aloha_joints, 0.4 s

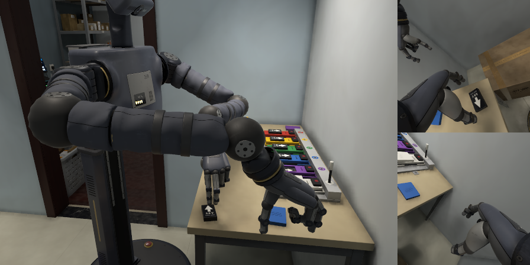R joints 90 47 -96 74 98 -48 -11, 671 -261 982, 0 -1 -100, 82 57 0, 79, tips 15 0 125, 24 93 126, 6 94 126, -10 40 66, -21 39 60. L joints 61 17 -81 110 44 -69 35, 424 -101 903, 0 1 -100, -56 83 0, 85, tips 15 4 124, 23 -97 125, 6 -97 126, -10 -40 66, -21 -39 59. Torso joints 706. Base. Camera 730 -745 1346, -44 83 -34, 89 46 -1
[1.073, 0.290, -1.408, 1.921, 0.761, -1.201, 0.615, 0.89, 0.015, 0.004, 0.124, 0.023, -0.097, 0.125, 0.006, -0.097, 0.126, -0.010, -0.040, 0.066, -0.021, -0.039, 0.059, 1.577, 0.822, -1.675, 1.293, 1.709, -0.841, -0.189, 0.82, 0.015, 0.000, 0.125, 0.024, 0.093, 0.126, 0.006, 0.094, 0.126, -0.010, 0.040, 0.066, -0.021, 0.039, 0.060, 0.706, 0.000, 0.000, 0.000]

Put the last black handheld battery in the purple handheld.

[1.019, 0.292, -1.439, 1.882, 0.703, -1.143, 0.601, 0.89, 0.015, 0.004, 0.124, 0.023, -0.097, 0.125, 0.006, -0.097, 0.126, -0.010, -0.040, 0.066, -0.021, -0.039, 0.059, 1.576, 0.823, -1.675, 1.293, 1.710, -0.841, -0.190, 0.83, 0.015, 0.000, 0.125, 0.024, 0.093, 0.126, 0.006, 0.094, 0.126, -0.010, 0.040, 0.066, -0.021, 0.039, 0.060, 0.706, 0.000, 0.000, 0.000]
